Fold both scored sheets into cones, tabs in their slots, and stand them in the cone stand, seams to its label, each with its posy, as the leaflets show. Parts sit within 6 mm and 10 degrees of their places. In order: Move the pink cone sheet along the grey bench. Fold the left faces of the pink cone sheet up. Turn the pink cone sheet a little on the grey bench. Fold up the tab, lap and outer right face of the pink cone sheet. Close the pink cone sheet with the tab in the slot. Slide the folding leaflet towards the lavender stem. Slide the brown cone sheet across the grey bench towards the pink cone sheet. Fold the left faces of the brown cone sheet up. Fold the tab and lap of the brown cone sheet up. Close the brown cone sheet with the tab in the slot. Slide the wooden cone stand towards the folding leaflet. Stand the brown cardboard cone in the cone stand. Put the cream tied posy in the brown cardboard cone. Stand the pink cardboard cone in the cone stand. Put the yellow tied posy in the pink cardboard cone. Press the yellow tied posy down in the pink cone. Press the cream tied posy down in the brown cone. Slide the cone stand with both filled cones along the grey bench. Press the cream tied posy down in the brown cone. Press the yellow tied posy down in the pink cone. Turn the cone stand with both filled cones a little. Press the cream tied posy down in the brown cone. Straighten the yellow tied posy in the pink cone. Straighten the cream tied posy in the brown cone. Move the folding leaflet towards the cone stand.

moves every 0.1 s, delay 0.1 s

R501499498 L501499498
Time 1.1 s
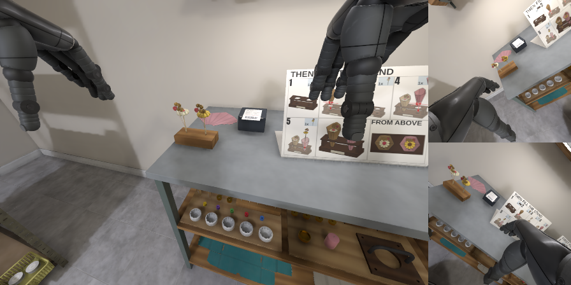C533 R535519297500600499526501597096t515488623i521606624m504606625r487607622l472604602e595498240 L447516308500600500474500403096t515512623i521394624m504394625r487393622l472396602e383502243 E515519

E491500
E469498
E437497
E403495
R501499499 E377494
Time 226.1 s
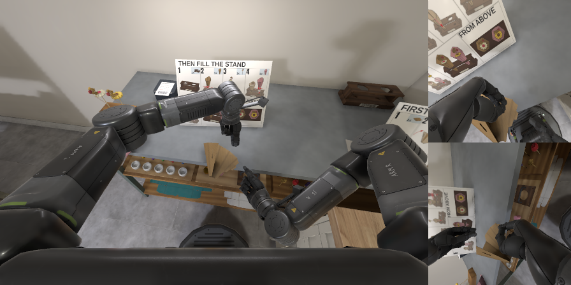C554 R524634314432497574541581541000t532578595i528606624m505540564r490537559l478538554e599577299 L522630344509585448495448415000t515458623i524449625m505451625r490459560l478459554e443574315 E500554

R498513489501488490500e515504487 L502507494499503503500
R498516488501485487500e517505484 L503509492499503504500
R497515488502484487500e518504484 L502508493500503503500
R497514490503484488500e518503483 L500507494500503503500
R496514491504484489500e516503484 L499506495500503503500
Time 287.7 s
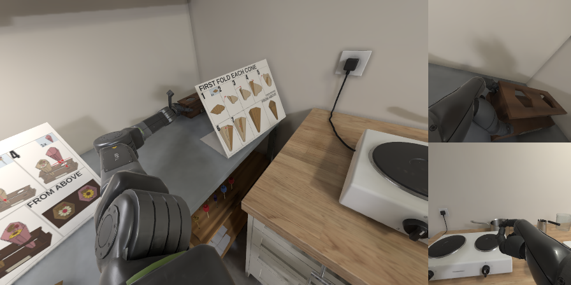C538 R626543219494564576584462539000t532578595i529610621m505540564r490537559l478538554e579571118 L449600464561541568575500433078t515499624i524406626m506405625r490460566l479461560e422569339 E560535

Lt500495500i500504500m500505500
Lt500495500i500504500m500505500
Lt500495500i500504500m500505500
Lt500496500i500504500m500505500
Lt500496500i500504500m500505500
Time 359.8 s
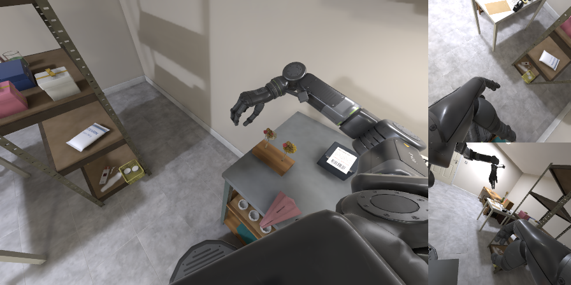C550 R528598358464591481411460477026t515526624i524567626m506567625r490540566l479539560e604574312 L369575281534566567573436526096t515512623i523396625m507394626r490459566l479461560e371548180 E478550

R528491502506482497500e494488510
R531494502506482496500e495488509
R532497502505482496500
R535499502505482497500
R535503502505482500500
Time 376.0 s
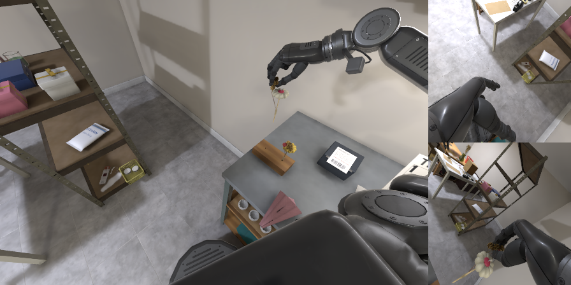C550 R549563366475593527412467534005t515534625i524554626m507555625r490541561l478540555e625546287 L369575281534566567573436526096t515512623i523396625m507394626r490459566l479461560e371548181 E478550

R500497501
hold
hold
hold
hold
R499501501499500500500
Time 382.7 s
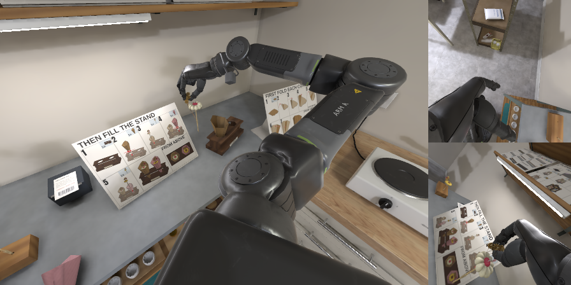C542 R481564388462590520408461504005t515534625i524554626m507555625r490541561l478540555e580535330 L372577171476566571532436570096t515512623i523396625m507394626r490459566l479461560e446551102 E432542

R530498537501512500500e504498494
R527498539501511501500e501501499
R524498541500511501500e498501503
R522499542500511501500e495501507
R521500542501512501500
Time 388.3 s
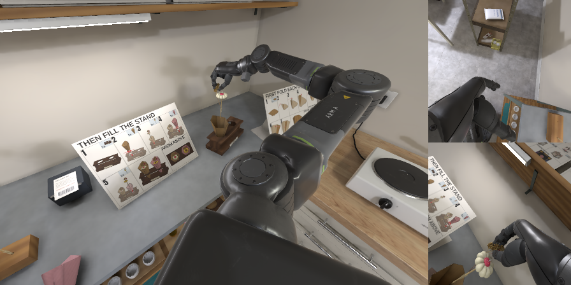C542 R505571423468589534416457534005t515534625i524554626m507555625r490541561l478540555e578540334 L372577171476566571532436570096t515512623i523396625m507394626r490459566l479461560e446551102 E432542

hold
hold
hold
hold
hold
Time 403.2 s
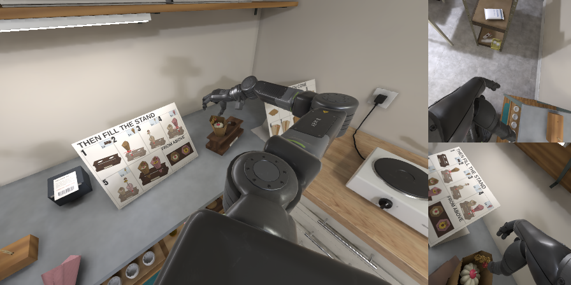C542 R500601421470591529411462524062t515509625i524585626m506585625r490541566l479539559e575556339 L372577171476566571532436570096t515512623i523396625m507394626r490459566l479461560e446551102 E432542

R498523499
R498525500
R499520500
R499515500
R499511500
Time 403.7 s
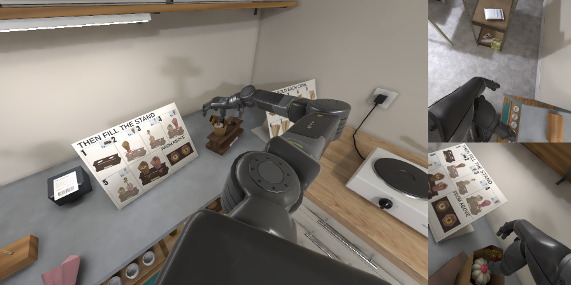C542 R499612421469591528410462523062t515509625i524585626m506585625r490541566l479539559e574560340 L372577171476566571532436570096t515512623i523396625m507394626r490459566l479461560e446551102 E432542

R499506501500503500500
R500503502500505500500
R501503504500506500500t501497500
R501503505500507500500
R501503505500507500500
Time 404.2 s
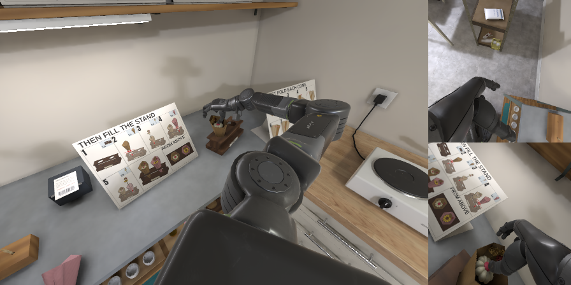C542 R500612423471591531413462530060t515510625i524585626m506585625r490541566l479539559e574559340 L372578171476566571532436570096t515512623i523396625m507394626r490459566l479461560e446551102 E432542

R501503504500506500500t501496499
R500503504500506500500t501495499
R500503504500506500500
R500502503500504500500
hold
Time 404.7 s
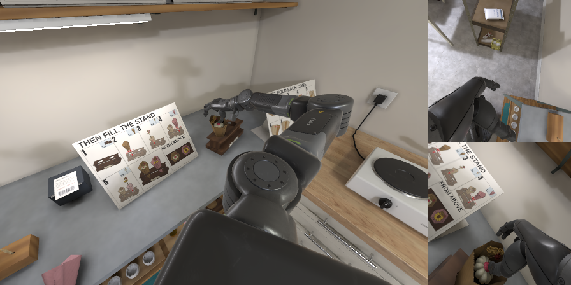C542 R501613424475591533416463539062t515509624i524585626m506585625r490541566l479539559e574556340 L372578171476566571532436570096t515512623i523396625m507394626r490459566l479461560e446551102 E432542

R499500501t502496501
R499497501
R499490500
R500482500
R500470500t499501500
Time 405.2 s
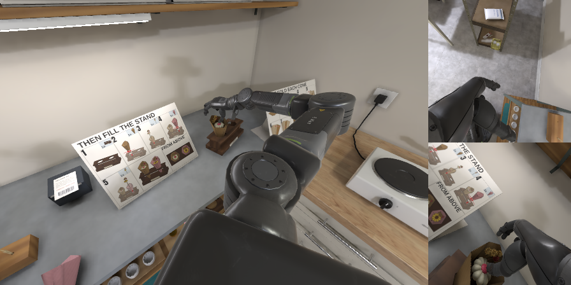C542 R501609424475591533416463539065t516505625i524585626m506585625r490541566l479539559e575554339 L372577171476566571532437570096t515512623i523396625m507394626r490459566l479461560e446551102 E432542

R499463499t499503500
R498462499e502477496
R498468499e501481497
R498480500
hold
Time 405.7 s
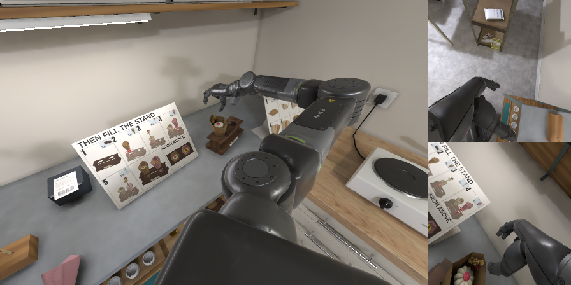C542 R501593424475591533416463539063t515508625i524585626m506585625r490541566l479539559e576545338 L372577171476566571532436570096t515512623i523396625m507394626r490459566l479461560e446551102 E432542

hold
hold
hold
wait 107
E511502
E535507
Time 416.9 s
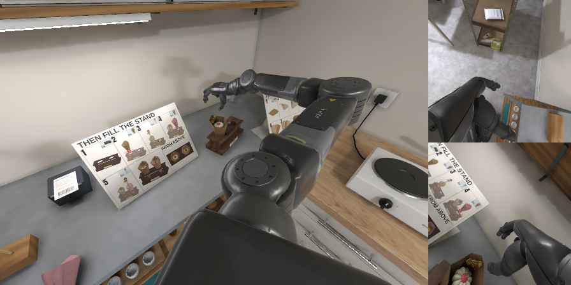C542 R501593424475591533416462539063t515508625i524585626m506585625r490541566l479539559e576545337 L372577171476566571532436570096t515512623i523396625m507394626r490459566l479461560e445551102 E432542

E567514
E599521
E625527
E642530
E648531
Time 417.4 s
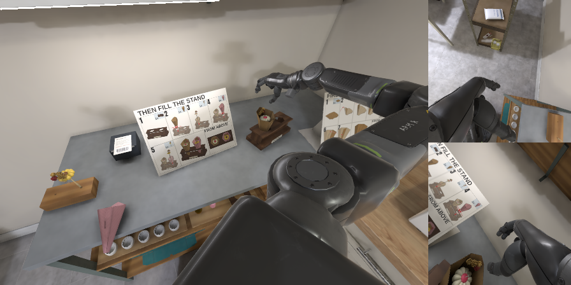C548 R587591405492591541442462572063t515508625i524585626m506585625r490541566l479539559e616543294 L359575234510566574560436549096t515512623i523396625m507394626r490459566l479461560e395549140 E458548

E643530
E628527
E602522
E568514
hold
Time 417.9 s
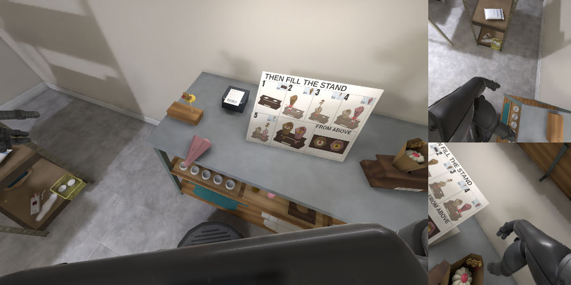C556 R679588309521591536502462593063t515508625i524585626m506585625r490541566l479539559e629540206 L395572326555566551577436498096t515512623i523396625m507394626r490459566l479461560e361546231 E498556

hold
hold
hold
hold
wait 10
R500485497498499501500t500499500i500502500m500502500
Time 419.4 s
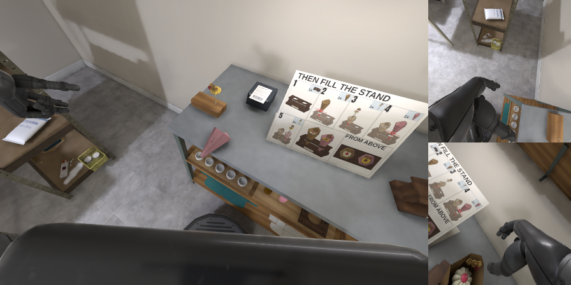C557 R685588294524591535510462592063t515508625i524585626m506585625r490541566l479539559e627540195 L403572334560566546577436492096t515512623i523396625m507394626r490459566l479461560e362546243 E503557

R497473492496496501500t500493500i500508500m500508500
R485479482493493500500t500488500i500513500m500513500
R471496474491489499500m500510500
R463509467490487498500
R460514467489488496500
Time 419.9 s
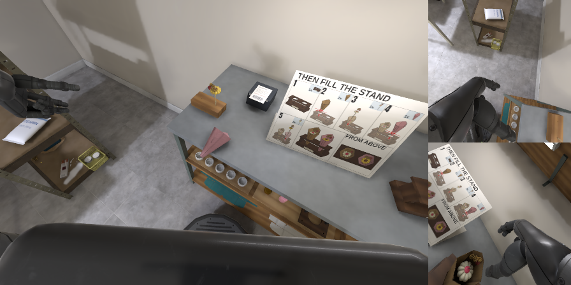C557 R677582285520594528499472596087t515496625i524598626m506598626r490541566l479539559e621536187 L403572334559566546577436492096t515512623i523396625m507394626r490459566l479461560e362546242 E503557

R454515479489490495500
R446514495489492494500e483469489
R443511509489494494500
R444509517490496495500
R445508523491498495500
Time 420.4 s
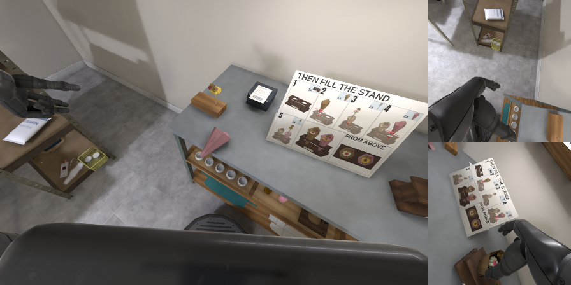C557 R652589280527596512483492598088t515495624i524599626m506598625r490541566l479539559e614519186 L403572335559566546577437492096t515512623i523396625m507394626r490459566l479461560e362546243 E503557

R447507525492499496500e498447540
R449506525493499497500e501462540
R453506524494499498500e510491528
R453506526494499498500e522514523
R453505528494500497500e530527529
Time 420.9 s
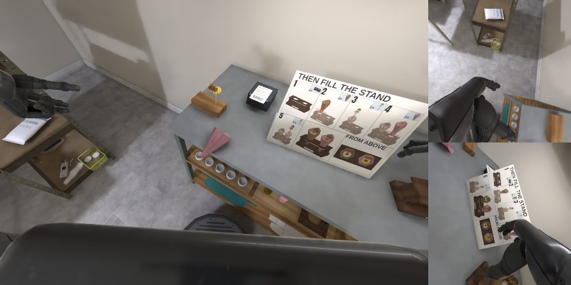C557 R627593291533595500481507598088t515495624i524599626m506598625r490541566l479539559e619506202 L403573334560566546577436492096t515512623i523396625m507394626r490459566l479461560e362546242 E503557

R451505531494501496500e535534542
R450505532494501496500e538548553
R457503528495501497500e533555552
R470501520496500498500
R478501514497500499500
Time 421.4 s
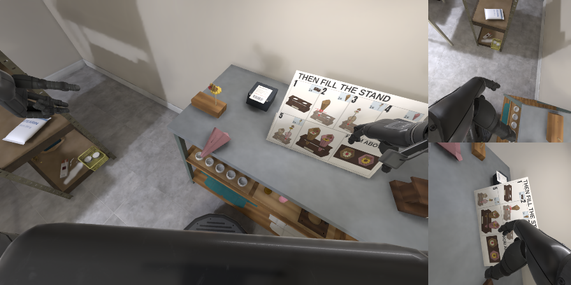C557 R603595305538592490482518597088t515495625i524599626m506598625r490541566l479539559e635530225 L403572334560566546577436492096t515512623i523396625m507394626r490459566l479461560e362546242 E503557

R482501512498501499500
R482502511497501499500e501595540
R478503514496501499500e488588552
R469503520495500498500e477569566
R462502525495500498500e471546572
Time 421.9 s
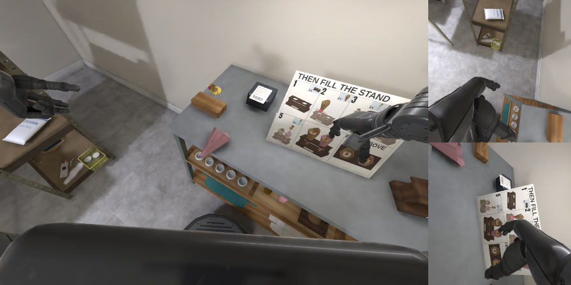C557 R593596311538591485483523596088t515495625i524599626m506598625r490541566l479539559e633570249 L403572334559566546577437492096t515512623i523396625m507394626r490459566l479461560e362546242 E503557

R455502528494500498500e468523573
R452502530494500497500e466505570
R449503531494500497500e465493566
R450503530494500498500e464484559
R450503529493500500500e464479552
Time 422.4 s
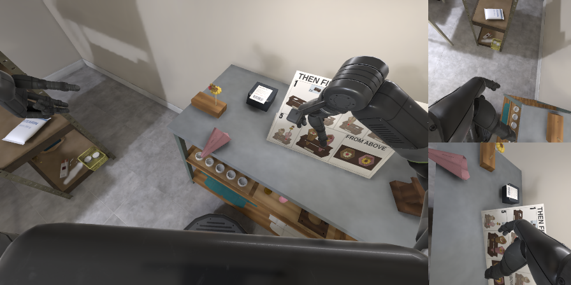C557 R570598325542587475485534593088t515495625i524599626m506598625r490541566l479539559e616573283 L403573334560566546577436492096t515512623i523396625m507394626r490459566l479461560e362546242 E503557

R450502528493500500500e462475547
R449503528494501501500e461472542
R449503528494501502500e459470537
R450502526494500503500e457470532
R449501524494499504500e455470528
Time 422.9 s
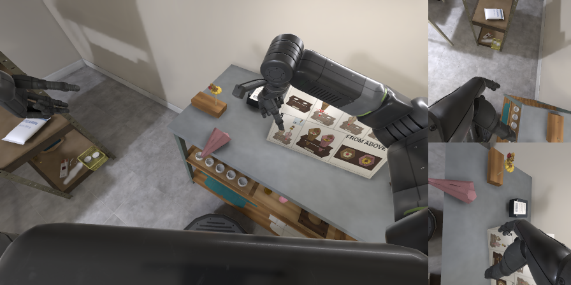C557 R544599340541584464486545588088t515495625i524599626m506598625r490541566l479539559e596559304 L403573334560566546577436492096t515512623i523396625m507394626r490459566l479461560e362546242 E503557

R448501520494499507500e457477522
R449500514493499510500e461489516
R457499504493498515500
R467499495494497518500
R481500487496496520500
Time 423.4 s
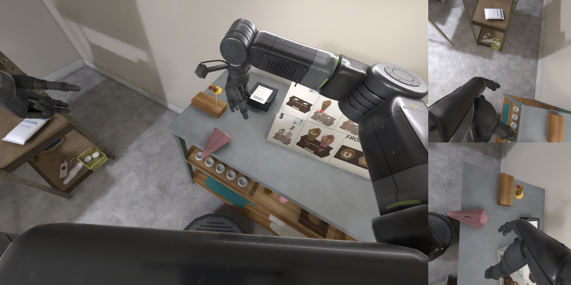C557 R519600347529584455476552582088t515495625i524599626m506598625r490541566l479539559e581554311 L404573334560566546577436492096t515512623i523396625m507394626r490459566l479461560e363546241 E503557

R490502485497496520500
R494507491497497520500
R492514501496498520500
R484521516494499517500
R476526529493500514500
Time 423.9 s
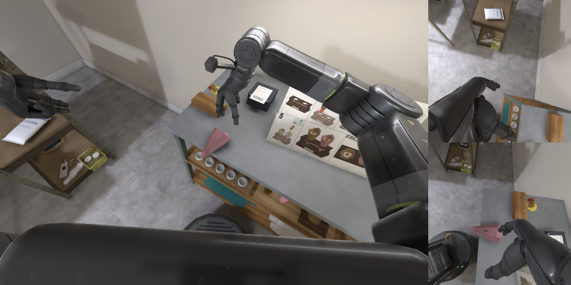C557 R511604344502587450454545577088t515495625i524599626m506598625r490541566l479539559e586566308 L403573334560566546577436492096t515512623i523396625m507394626r490459566l479461560e362546242 E503557

R470528534493500510500
R469530532493499508500
R477531522494499505500
R489532511495499504500
R502531502496499503500
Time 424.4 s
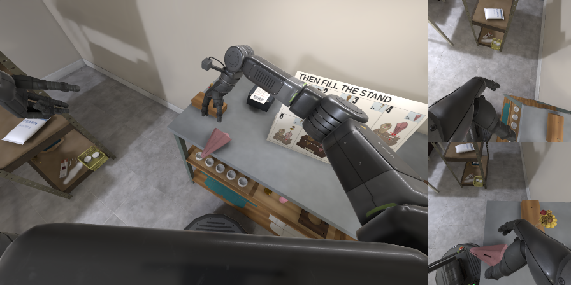C557 R498619358490579439447547570088t515495625i524599626m506598625r490541566l479539559e566573311 L404573334560566546577436492096t515512623i523396625m507394626r490459566l479461560e363546241 E503557

R510527496497499502500
R510517495498499501500
hold
hold
R500499499
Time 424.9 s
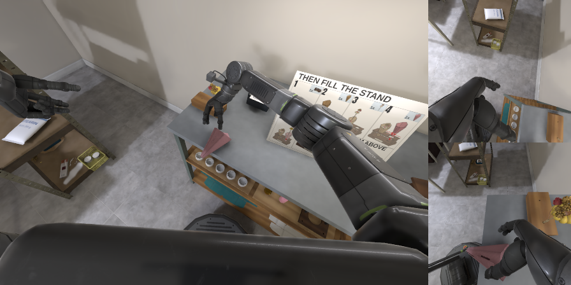C557 R500628357489576436444549567088t515495625i524599626m506598625r490541566l479539559e566577310 L404573334560566546577436492096t515512623i523396625m507394626r490459566l479461560e362546242 E503557

hold
hold
hold
R502499498
R503499497
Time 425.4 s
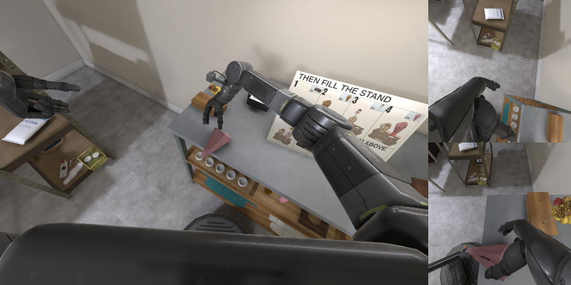C557 R500628357489576436444549567088t515495625i524599626m506598625r490541566l479539559e566577309 L404573334560566546577436492096t515512623i523396625m507394626r490459566l479461560e363546242 E503557

hold
hold
hold
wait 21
R503507496e504501499
R506516494
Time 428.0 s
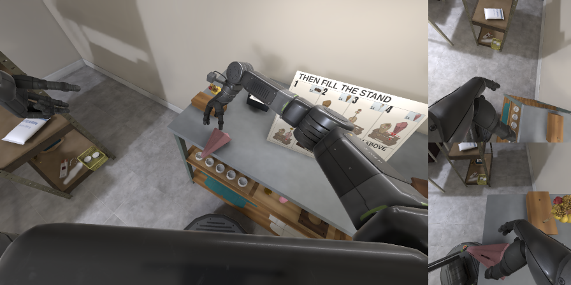C557 R500628357489576436444549567088t515495625i524599626m506598625r490541566l479539559e567577309 L404573334560566546577436492096t515512623i523396625m507394626r490459566l479461560e363546242 E503557

R509522492501500500500
R510521492
R509518492
R507514494
R506511495
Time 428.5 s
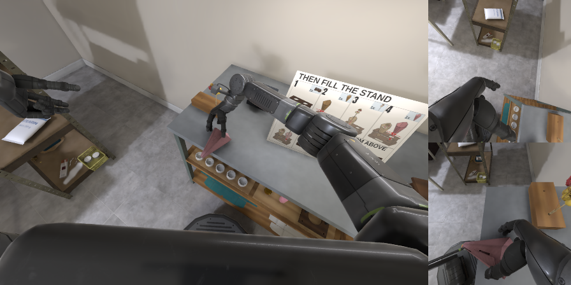C557 R504638353489577437444548568088t515495625i524599626m506598625r490541566l479539559e571582306 L404573334560566546577436492096t515512623i523396625m507394626r490459566l479461560e363546242 E503557

R505508496
hold
hold
hold
Ri500496500m500495500
hold
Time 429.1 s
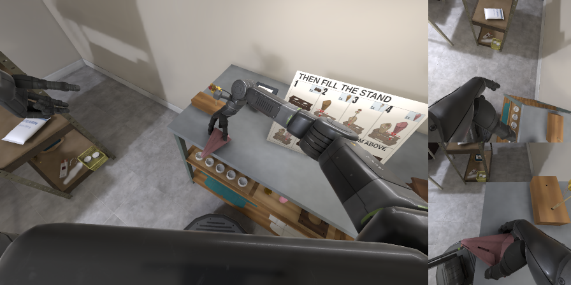C557 R505641352490577436444548567088t516495624i524598626m506598625r490541566l479539559e572584306 L404573334560566546577436492096t515512623i523396625m507394626r490459566l479461560e363546242 E503557

Rm500495500
Ri500497500m500495500
Rm500495500
Ri500497500m500495500
Ri500497500m500495500
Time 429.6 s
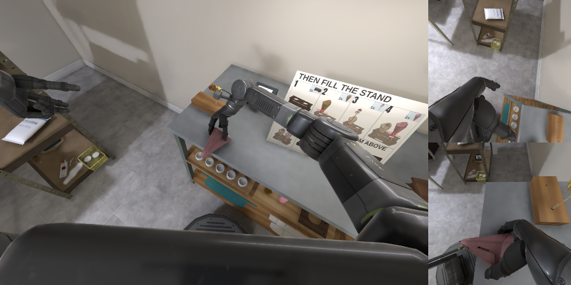C557 R505641352490577436444548568081t516495624i524592626m506590625r490541566l479539559e572583306 L404573334560566546577436492096t515512623i523396625m507394626r490459566l479461560e363546242 E503557

Rm500500499
Ri500497500m500501500
Ri500497500
hold
Ri500497500
Ri500497500
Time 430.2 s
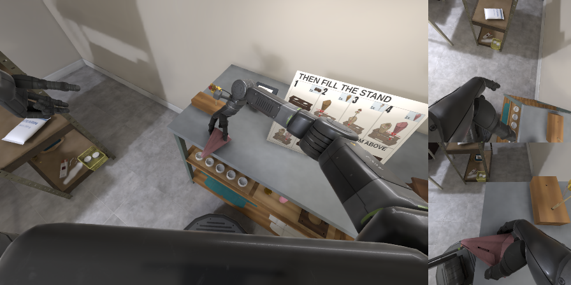C557 R505641352490577436444548568078t516495624i524586626m506589626r490541566l479539559e572584306 L404573334560566546577436492096t515512623i523396625m507394626r490459566l479461560e363546242 E503557

Ri500497500
Ri500497500
Rt499502501i500501500m500499500
Rt500505501i499500500m500497500r500500498l500500499
Rr500500497l500500497
hold
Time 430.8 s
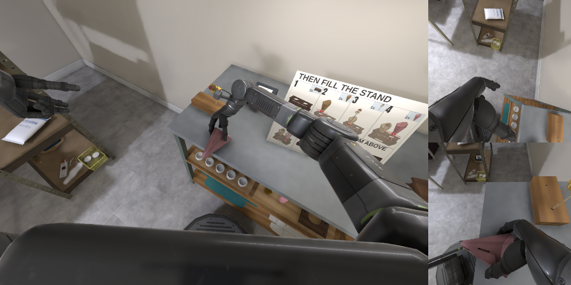C557 R505641352490577436444548567075t516497625i523585626m506588626r490541564l478539558e572583306 L404573334560566546577436492096t515512623i523396625m507394626r490459566l479461560e363546242 E503557

Rt499503500i500499500r500500497
Rt499502500r500501498l501501498
hold
Ri500498499m500497499
hold
Rt500503500i500499500
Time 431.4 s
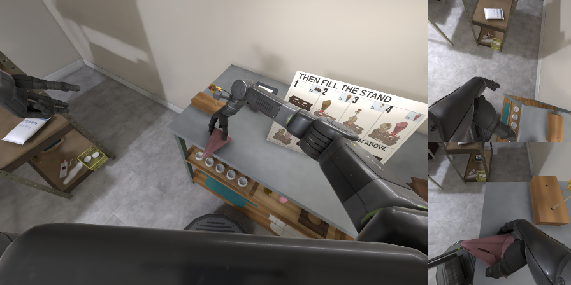C557 R505641352490577437444548568073t515498625i523584625m506587625r490541561l479540555e572583306 L404573334560566546577436492096t515512623i523396625m507394626r490459566l479461560e363546242 E503557

Rt500504500
Ri500499500m500497500
Ri500498500
hold
Rt500503500i500497500m500496500
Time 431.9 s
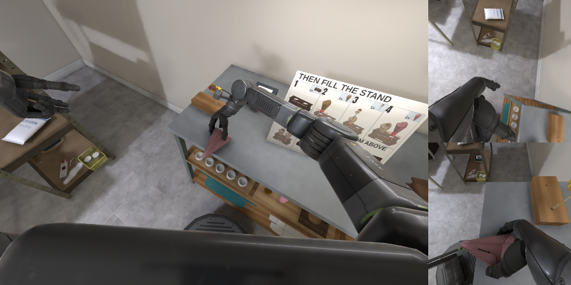C557 R505641352490577436444548567070t515500625i523583625m506587625r490541561l479540555e572584306 L404573334560566546577436492096t515512623i523396625m507394626r490459566l479461560e363546242 E503557

hold
hold
hold
Rt500504501m500497500
hold
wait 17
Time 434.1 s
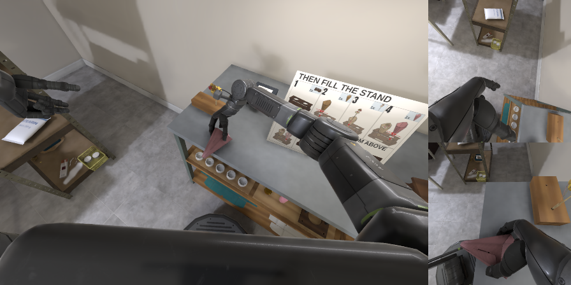C557 R505641352490577437444548568069t515500625i523582625m506586625r490541561l479540555e572583306 L404573334560566546577436492096t515512623i523396625m507394626r490459566l479461560e363546242 E503557

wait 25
R501497499
R501486499503499499500
R502472497505498497500
R512461492507498496500
R523457486507497496500
R536462480507497496500e546481491
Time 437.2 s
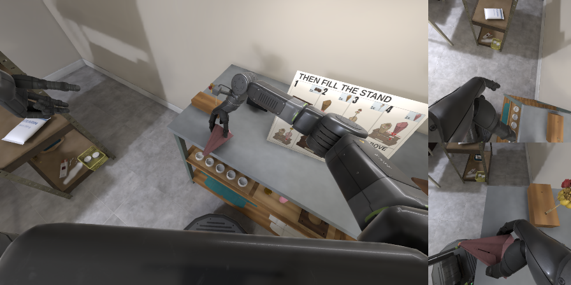C557 R508630351494581442445546570069t515500625i523582625m506586625r490541561l479540555e582578305 L404573334560566546577436492096t515512623i523396625m507394626r490459566l479461560e363546241 E503557

R543467476506497497500
R548473474506497497500
R549474473506497496500
R548477473506497496500
R548478473505497496500
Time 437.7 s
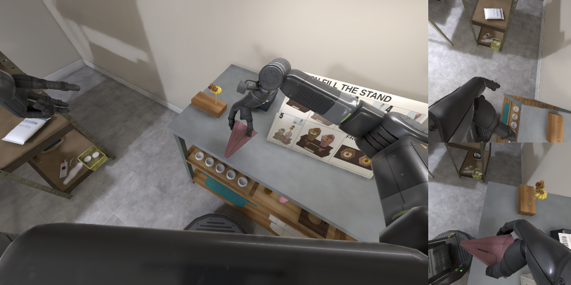C557 R530615339503588453444541572069t515500625i523582625m506586625r490541561l479540555e606571294 L403572334560566546577436492096t515512623i523396625m507394626r490459566l479461560e362546242 E503557

R549480473505497496500
R550480473506497495500
R550481472506497495500e537482460
R550482472506497496500e535479456
R550484472505497496500
